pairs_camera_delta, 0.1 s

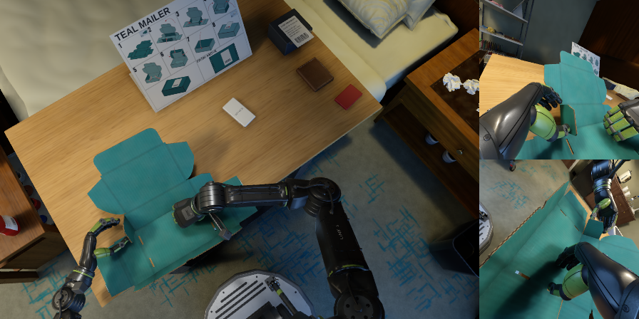R -143 176 1100, 6 6 100, -88 48 2, 39, tips 15 19 125, 21 73 124, 4 74 126, -12 75 122, -28 77 109. L -359 217 1046, 74 -35 58, 48 88 -7, 45, tips 15 -18 124, 21 -79 125, 4 -77 125, -12 -76 122, -28 -78 110. Base. Camera 1125, 1 -30 -95

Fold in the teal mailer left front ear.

R: position x=+3 y=+8 z=+14 rotation rx=+0.2 ry=+1.7 rz=-0.9 grip=+14 thumb thumb_x=+0 thumb_y=+0 thumb_z=+0 index index_x=+4 index_y=+26 index_z=+0 middle middle_x=+0 middle_y=+0 middle_z=+0 ring ring_x=+0 ring_y=+0 ring_z=+0 little little_x=+0 little_y=+0 little_z=+0 | L: position x=-34 y=+28 z=-7 rotation rx=+0.5 ry=+0.0 rz=+0.0 grip=-1 thumb thumb_x=+0 thumb_y=+0 thumb_z=+0 index index_x=+0 index_y=+2 index_z=+0 middle middle_x=+0 middle_y=+0 middle_z=+0 ring ring_x=+0 ring_y=+0 ring_z=+0 little little_x=+0 little_y=+0 little_z=+0 | base forward=+0 left=+0 turn_left=+0.0
